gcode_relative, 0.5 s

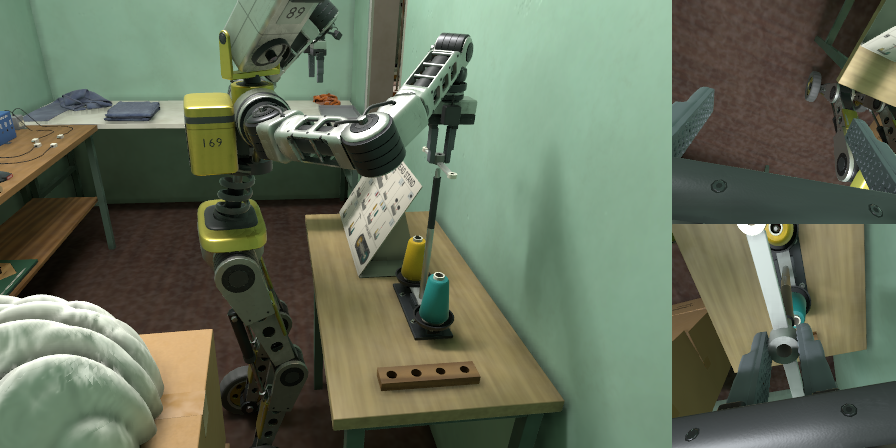R 380 -335 393, -1 0 -100, 99 -16 -1, 22. L 314 463 436, 0 0 -100, 0 -100 0, 110. Base. Camera -92 -1166 689, 26 86 -44, 96 -28 2

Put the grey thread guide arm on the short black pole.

T1 G91 G1 X1.8 Y-0.8 Z-21.9 A0.0 B0.0 C0.0 S0.1
